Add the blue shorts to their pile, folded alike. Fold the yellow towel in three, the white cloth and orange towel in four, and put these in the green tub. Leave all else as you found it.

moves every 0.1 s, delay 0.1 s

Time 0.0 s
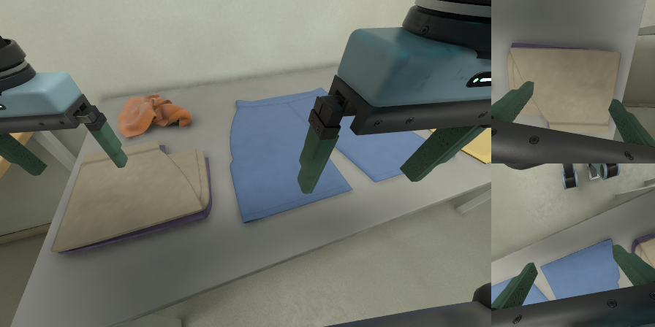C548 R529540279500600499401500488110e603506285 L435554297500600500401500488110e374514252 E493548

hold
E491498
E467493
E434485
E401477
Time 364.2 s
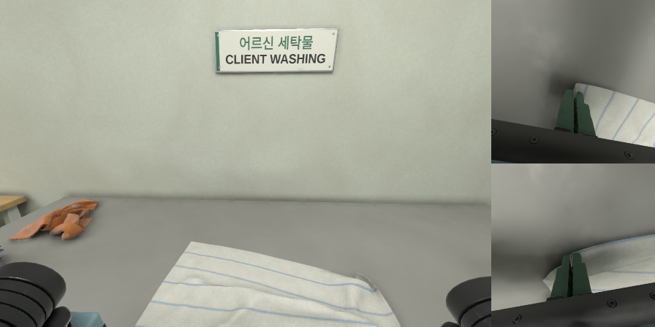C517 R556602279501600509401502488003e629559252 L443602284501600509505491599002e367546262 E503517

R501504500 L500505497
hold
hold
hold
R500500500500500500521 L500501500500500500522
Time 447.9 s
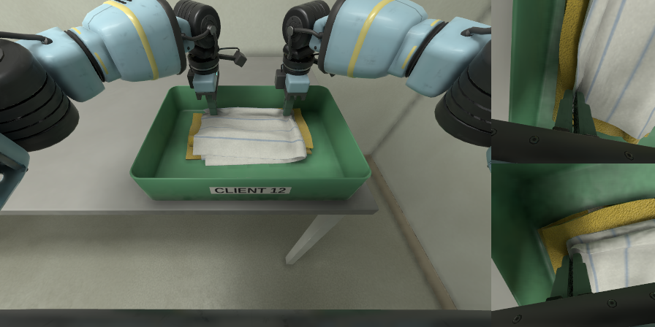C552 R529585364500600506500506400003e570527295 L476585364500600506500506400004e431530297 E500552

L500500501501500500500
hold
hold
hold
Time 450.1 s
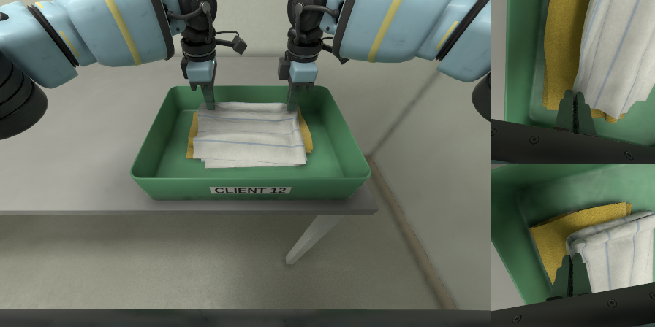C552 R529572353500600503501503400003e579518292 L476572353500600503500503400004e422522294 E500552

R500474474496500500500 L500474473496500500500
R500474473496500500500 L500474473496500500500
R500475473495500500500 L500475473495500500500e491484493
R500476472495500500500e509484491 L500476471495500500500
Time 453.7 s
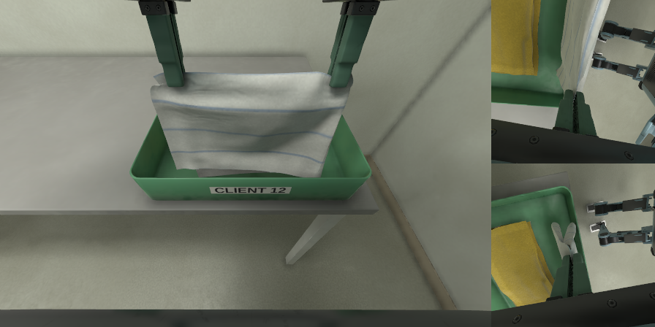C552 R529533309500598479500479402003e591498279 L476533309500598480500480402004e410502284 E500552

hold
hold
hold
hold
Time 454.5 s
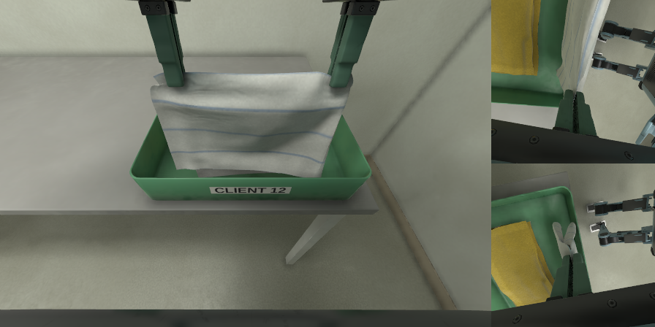C552 R529533309500598479500479402003e591498279 L476533309500598480500480402004e410502284 E500552

hold
hold
hold
hold
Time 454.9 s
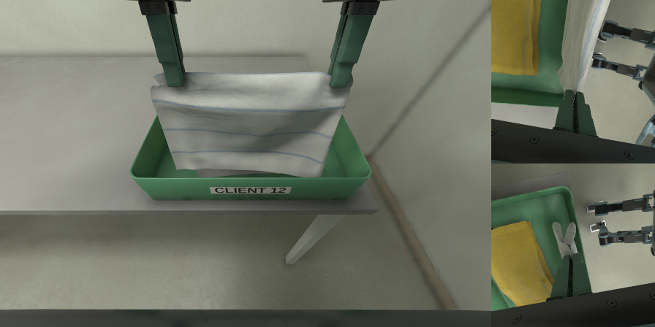C552 R529533309500598479500479402003e591498279 L476533309500598480500480402004e410502284 E500552

hold
R500491499498500500500 L500490499498500500500
R500481497496500500500 L500481497495500500500
R500476493494500500500 L500476493494500500500
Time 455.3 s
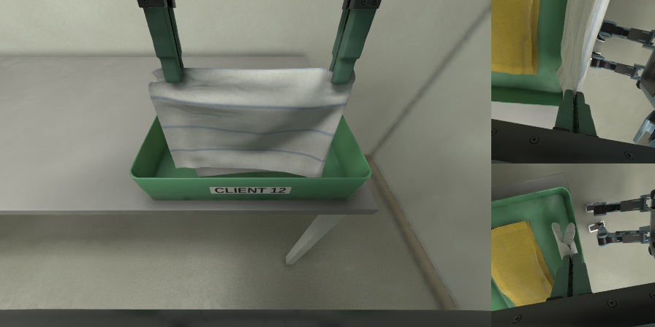C552 R529529308500597476500476403003e590497279 L476529308500597476500476403004e412501284 E500552

R500477488493500499500 L500476488493500500500e507485494
R500485482493500499500 L500484481493500500500e501485492
R500494475493500500500 L500494475493501500500
R501499469493500500500 L500500469493501500500
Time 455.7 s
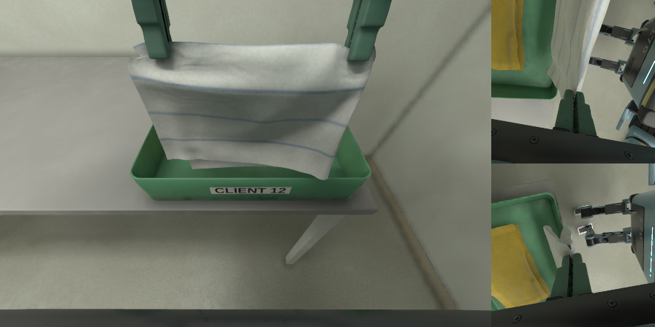C552 R529522301500594467500467406003e589495278 L476522301500594467500467406004e412497282 E500552

R501500467494500500500 L500501466494500500500
R500502471495500500500e511497492 L500502471496500500500
R500506478 L500505479497500500500
R500518487 L500518487e491504499
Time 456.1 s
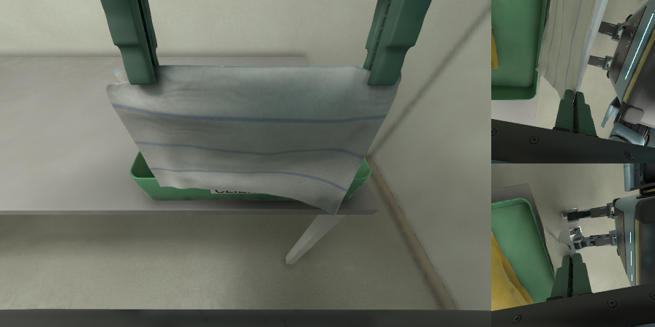C552 R529524288500592461500461408003e594494275 L476524288500592461500461408004e408497281 E500552

R500529492500500500500 L500530491500500500500
R500533495501500500500 L500534495501500500500
R500530498502500500500 L500530498502500500500
R500520505503500500500 L500520505503499500500
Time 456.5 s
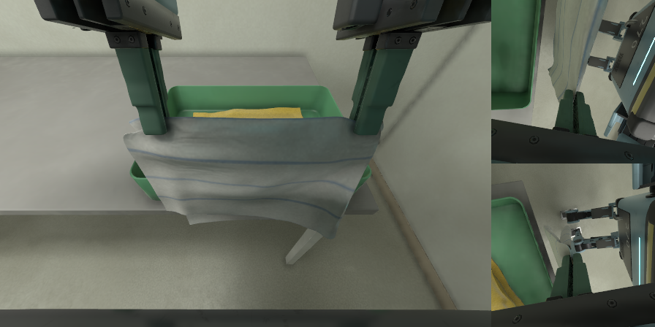C552 R529536286500593462500462407003e598499276 L476536286500592462500462408004e404502282 E500552

R500511514504500500500 L500510514504500500500
R500505525505500500500 L500505525505500500500
R500504534505500500500 L500504534505500500500e508501504
R500504537505500500500 L500504538505500500500e510501505
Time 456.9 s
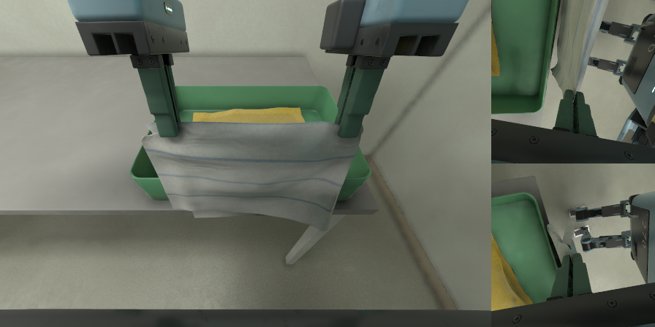C552 R529540298500595469500469405003e596501278 L476540298500595469500469405004e405503283 E500552

R500505536505500500500 L500504537505500500500e510502505
R500505534506500500500 L500506534506500500500
R500507531506500500500 L500508531506500500500
R499509530506500500500 L500508529506500500500
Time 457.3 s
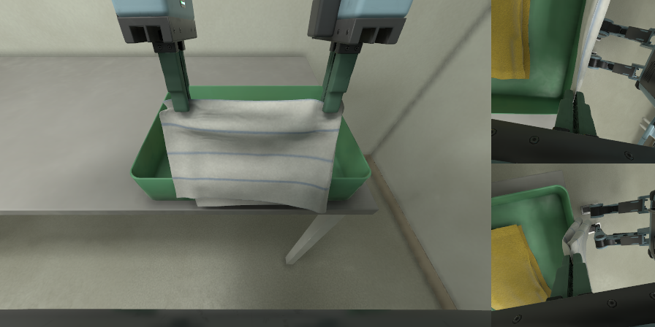C552 R529542310500597475500475403003e592502282 L476542310500597475500475403004e410505286 E500552

R499510529506500500500 L500509529506500500500
R500510529506500500500 L499510529506500500500
R500511529506500500500 L500512529506500500500
R500512528506500500500 L500512529506500500500
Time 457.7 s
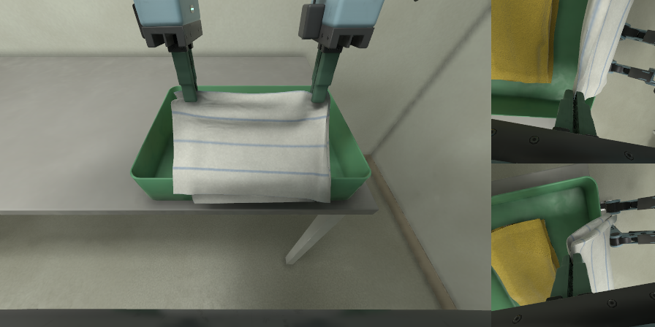C552 R529547324500599484500484401003e588505284 L476548324500599484500484401004e413508288 E500552

R500513528506500500500 L500512528506500500500
R500513527506500500500 L500513527506500500500e508502503
R500514527506500500500 L500514528507499500500e507503503
R499514527506500500500 L500514527507499500500
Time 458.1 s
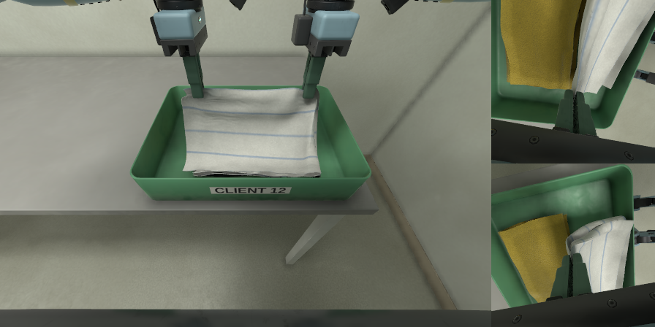C552 R529552334500600491500491400003e584508287 L476552335500600492500492400004e416509290 E500552

R499514526506500500500 L500515525506500500500
R500512520506501500500 L499513520505500500500
R500509513504500500500 L499509514504500500500
R500504506 L500504507
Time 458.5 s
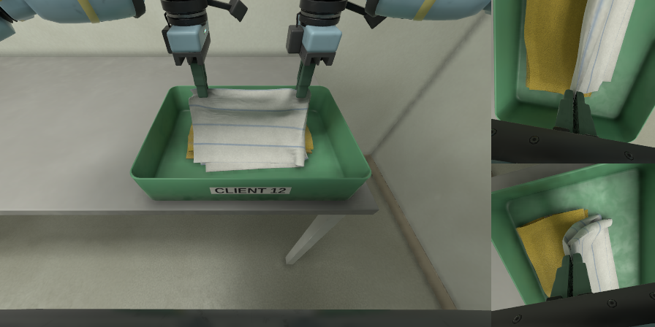C552 R529558343500600499500499400003e582511289 L475558343500600499500499400004e419512291 E500552

R500501502501500500500
hold
hold
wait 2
L500499499
